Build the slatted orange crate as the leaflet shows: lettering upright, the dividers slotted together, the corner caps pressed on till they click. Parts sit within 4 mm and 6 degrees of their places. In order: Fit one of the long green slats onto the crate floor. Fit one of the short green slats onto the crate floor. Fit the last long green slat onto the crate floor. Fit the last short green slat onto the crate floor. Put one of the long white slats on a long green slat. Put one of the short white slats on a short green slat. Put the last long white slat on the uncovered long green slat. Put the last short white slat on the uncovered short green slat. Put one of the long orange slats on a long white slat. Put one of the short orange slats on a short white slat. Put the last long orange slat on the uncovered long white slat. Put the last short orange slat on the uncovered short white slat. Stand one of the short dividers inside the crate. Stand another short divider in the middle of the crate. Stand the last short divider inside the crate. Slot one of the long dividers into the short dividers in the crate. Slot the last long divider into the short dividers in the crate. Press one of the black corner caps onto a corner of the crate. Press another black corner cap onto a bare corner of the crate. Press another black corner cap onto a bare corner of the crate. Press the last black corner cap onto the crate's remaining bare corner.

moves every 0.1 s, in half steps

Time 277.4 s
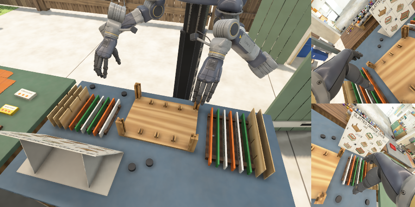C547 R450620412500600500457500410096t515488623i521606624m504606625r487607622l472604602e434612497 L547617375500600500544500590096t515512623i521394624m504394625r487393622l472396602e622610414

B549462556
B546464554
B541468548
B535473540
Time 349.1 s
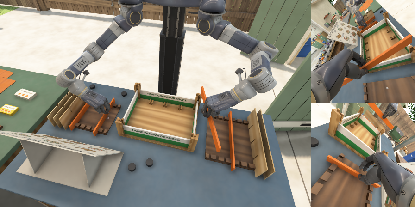C547 R434672397507600499597493476014t515532624i523562625m506561625r490540566l478539559e412632475 L561643369494600501600506501003t515461624i524444625m507444625r490458557l478458551e628605431

L445500495501464502500e497498495
L444500493501464502500e499490494
L444498493500464500500
L444498496500464500500
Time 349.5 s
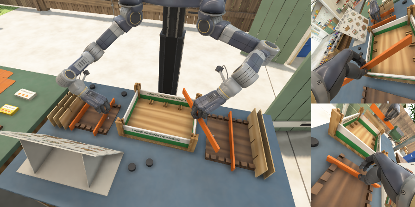C547 R434672397507600499597493476014t515532624i523562625m506561625r490540566l478539559e412632475 L547643367494600500595506532003t515461624i524444625m507444625r489458556l478458551e627604430

L444498496501464502500
L445498495501464502500
L445498495500464500500
R499500503 L445498495500462500500e476466468
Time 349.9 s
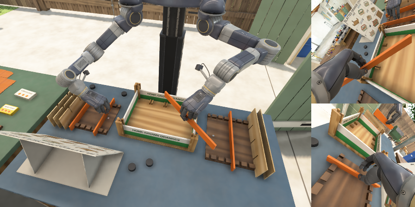C547 R434672397507600499597493476014t515532624i523562625m506561625r490540566l478539559e412632475 L535643365494600498582506556003t515461624i524444625m507444625r489458556l478458551e624600426

L445498495501462502500t502481493m498512494r500499500e473466467
L445498495501464502500e464472462
L445498495501464502500e459476461
L445498495501464502500e451480458
